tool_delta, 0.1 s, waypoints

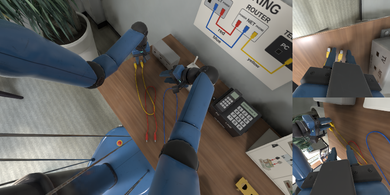R 92 626 361, -60 71 38, 59 71 -38, 33. L -31 731 534, 0 100 0, 97 0 25, 33. Base. Camera 754, 0 93 38, 100 0 0

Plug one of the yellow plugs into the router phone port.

R500500500 L500500510500501500467 B500500500
